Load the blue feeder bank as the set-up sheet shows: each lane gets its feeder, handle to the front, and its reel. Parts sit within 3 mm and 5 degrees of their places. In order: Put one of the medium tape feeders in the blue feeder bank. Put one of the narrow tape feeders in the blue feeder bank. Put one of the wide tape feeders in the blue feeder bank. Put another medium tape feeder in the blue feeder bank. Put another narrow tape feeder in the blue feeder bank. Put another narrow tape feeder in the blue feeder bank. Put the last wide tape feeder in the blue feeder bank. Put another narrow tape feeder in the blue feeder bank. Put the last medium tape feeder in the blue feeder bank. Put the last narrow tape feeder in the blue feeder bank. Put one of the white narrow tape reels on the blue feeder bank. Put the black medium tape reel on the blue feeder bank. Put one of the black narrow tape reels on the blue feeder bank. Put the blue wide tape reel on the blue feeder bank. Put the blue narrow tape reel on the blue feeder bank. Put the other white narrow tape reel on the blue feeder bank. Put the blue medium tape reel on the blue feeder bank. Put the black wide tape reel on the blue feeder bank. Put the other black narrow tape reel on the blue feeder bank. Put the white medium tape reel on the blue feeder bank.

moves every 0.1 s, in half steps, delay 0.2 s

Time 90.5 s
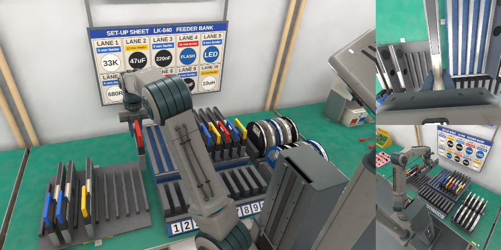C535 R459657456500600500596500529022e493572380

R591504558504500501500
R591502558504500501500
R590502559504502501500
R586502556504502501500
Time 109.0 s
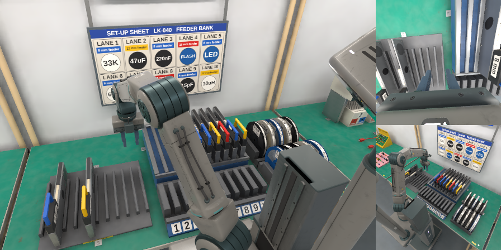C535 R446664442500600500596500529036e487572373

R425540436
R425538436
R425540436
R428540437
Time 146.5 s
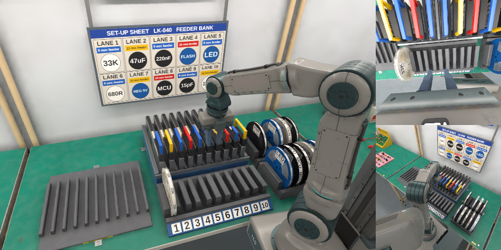C535 R533645431500600500596500529028e588557367

R600510536
R602512533
R603512531
R602514529
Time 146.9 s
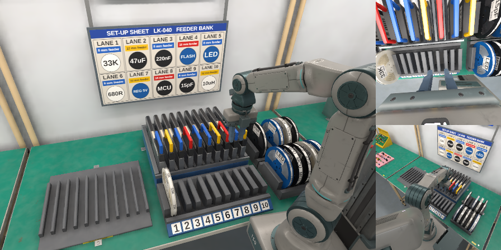C535 R555647438499600500596501529028e593557365

R604516528
R603518526
R604520524
R604520522
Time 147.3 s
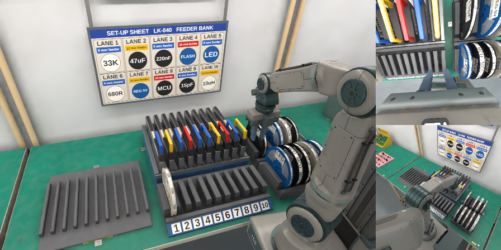C535 R577651444499600500596501529028e594557366

R603522520
R602524518
R604524515
R599524515
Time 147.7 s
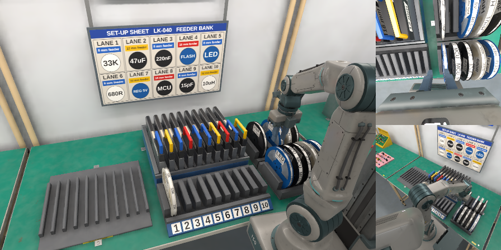C535 R599655448499600500596501529028e593557371

R583520512
R561514510e503504533
R534508505
hold
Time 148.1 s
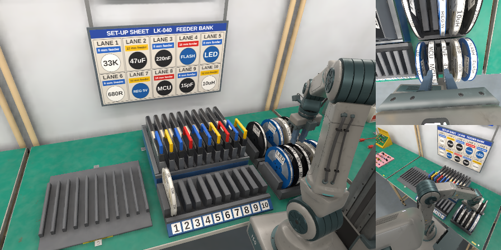C535 R618660451499600500596501529028e592558380

hold
hold
hold
hold
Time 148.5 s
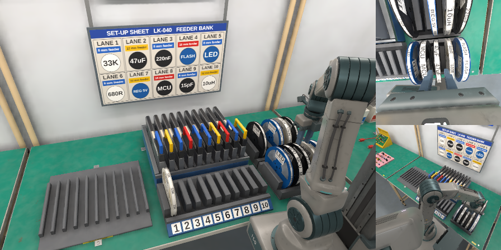C535 R621661452499600500596501529028e593558381

hold
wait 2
R501522496499500498500
R500544494
R499558496
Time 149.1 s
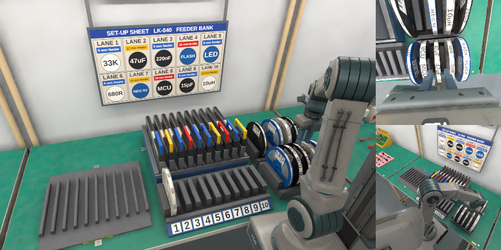C535 R621662451500600500596500529028e592559381

R500556500
R500540500
R500522500
R500508500
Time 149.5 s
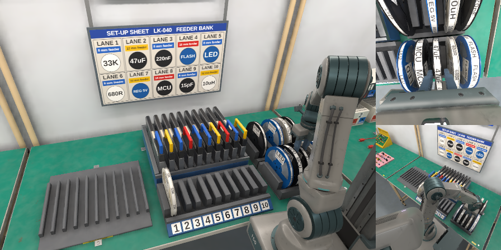C535 R621673451500600500596500529028e591560388

hold
hold
R500500500500500500471
hold
hold
